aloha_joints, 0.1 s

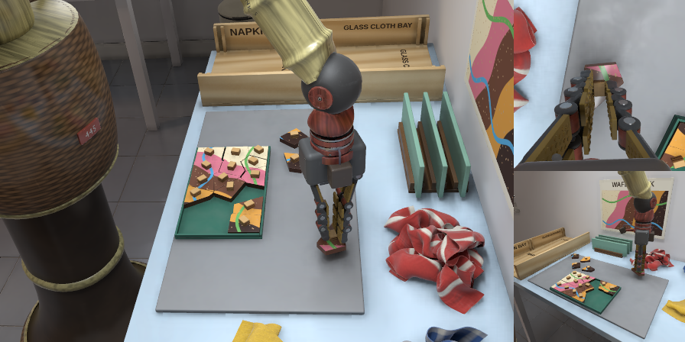R joints 1 50 28 65 0 36 50, 717 -12 66, 0 -1 -100, -77 -64 0, 13. Torso joints 372. Camera 970 -654 768, -40 66 -64, 89 45 -9
[0.017, 0.865, 0.494, 1.139, -0.008, 0.633, 0.872, 0.10, 0.372]

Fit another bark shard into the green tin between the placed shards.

[0.008, 0.795, 0.522, 1.209, -0.009, 0.604, 0.633, 0.08, 0.372]
